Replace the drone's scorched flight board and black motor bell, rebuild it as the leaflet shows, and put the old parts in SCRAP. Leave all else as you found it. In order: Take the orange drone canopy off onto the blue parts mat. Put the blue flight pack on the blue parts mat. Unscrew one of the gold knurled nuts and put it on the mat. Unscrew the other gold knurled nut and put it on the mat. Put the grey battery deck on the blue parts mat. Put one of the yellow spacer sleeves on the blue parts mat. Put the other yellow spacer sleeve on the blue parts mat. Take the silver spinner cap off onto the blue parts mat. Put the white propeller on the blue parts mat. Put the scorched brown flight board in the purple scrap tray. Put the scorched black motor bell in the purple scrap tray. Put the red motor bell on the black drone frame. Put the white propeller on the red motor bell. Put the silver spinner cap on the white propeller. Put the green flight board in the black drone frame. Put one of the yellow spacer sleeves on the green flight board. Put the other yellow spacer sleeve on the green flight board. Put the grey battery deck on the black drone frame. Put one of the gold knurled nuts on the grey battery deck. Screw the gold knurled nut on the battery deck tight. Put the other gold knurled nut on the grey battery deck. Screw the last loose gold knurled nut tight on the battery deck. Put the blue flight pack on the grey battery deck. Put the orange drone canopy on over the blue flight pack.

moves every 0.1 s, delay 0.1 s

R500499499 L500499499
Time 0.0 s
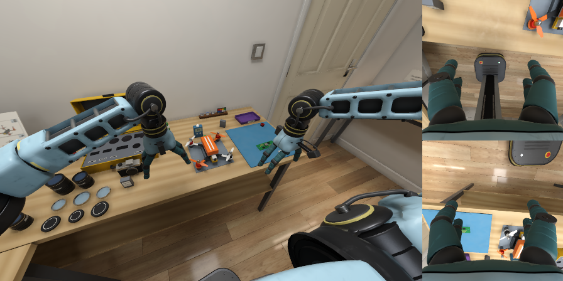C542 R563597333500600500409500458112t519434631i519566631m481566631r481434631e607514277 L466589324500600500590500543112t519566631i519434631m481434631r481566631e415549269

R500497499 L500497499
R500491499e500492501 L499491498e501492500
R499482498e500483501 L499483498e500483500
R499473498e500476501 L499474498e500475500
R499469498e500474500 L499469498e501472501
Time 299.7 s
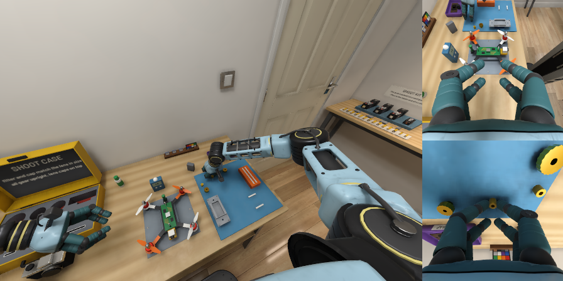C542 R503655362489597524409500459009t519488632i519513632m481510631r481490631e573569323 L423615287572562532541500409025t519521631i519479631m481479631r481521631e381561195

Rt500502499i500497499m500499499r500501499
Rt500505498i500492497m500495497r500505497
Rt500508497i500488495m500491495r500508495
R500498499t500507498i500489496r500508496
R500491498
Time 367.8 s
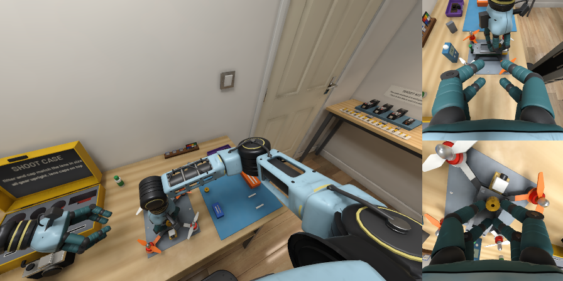C541 R460643301494600505435500424023t519481631i519521632m481506632r481492632e536577321 L423615287572562532541500409025t519521631i519479631m481479631r481521631e381562195

Rt500523489i500465481m500468477r500532478
Rt500529483i500457471m500461465r500539467
R501500500500501500500t500528484m500462466r500538468
R502499501500508500500t500524488i500461476m500465472r500535473
R502499502500517500500t500526486i500458471m500463467r500537468
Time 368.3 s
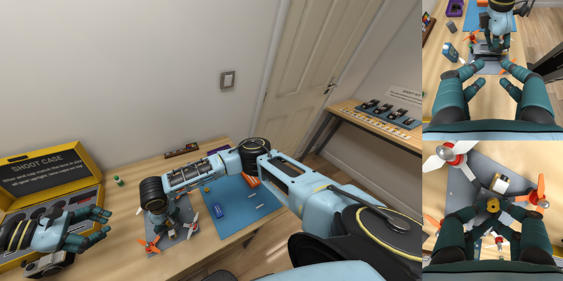C541 R460644301494600504435500424016t519485629i519517630m481503630r481494630e536577321 L423615287572562532541500409025t519521631i519479631m481479631r481521631e381562195

R503499503500523500500
R503499503500525500500
R504499503500526500500
R504499503500526500500
R504499503500526500500e501502499
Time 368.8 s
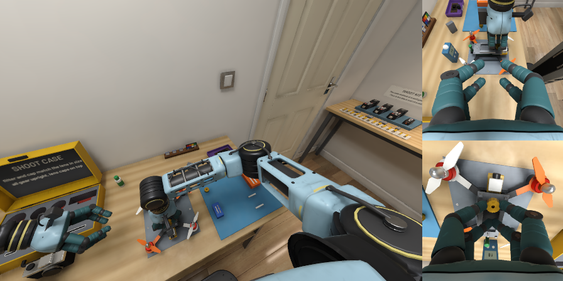C541 R462644302496600506413500450016t519485629i519517630m481503630r481494630e536579321 L423615287572562532541500409025t519521631i519479631m481479631r481521631e381562195

R504499503500527500500e501502499
R505499502500532500500e501503499
R506500502500535500500
R505500502500526500500
R503499500500514500500t500524488i500461475m500465471r500535472
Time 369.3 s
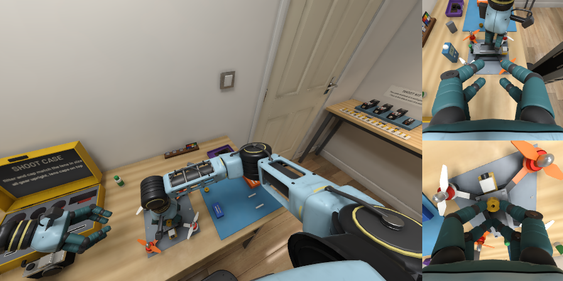C541 R463644303499600506400500493016t518485629i519517630m481503630r481494630e537580320 L423615287572562532541500409025t519521631i519479631m481479631r481521631e381562195

R502499500
Rt500526486i500458471m500463467r500537469
hold
Rt500520490i500466480m500470477r500530478
Rt500507497i500488495m500488494r500511494
R501499500500501500500t500499500i500501500m500501500r500499500
Rt500497500i500503500m500503500r500497500
Rt500495500i500505500m500505500r500496500
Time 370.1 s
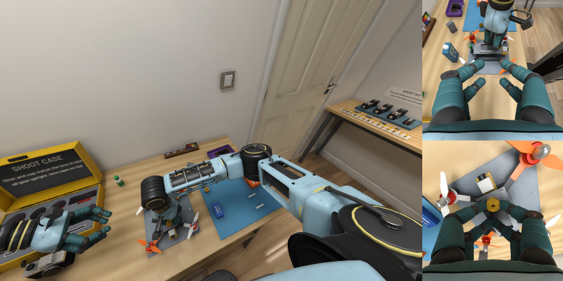C541 R464644303500600507400500501018t518484629i519518630m481504630r481493630e537581320 L423615287572562532541500409025t519521631i519479631m481479631r481521631e381562195

Rt501490501i500510500m500517500r500486500
R501498500501499500500t501490501i500510500m500517500r500486500
R502492500t501496501i500510500
R504484502502498500500t500502501i500503501r500494501
R512482511503496500500i500496501
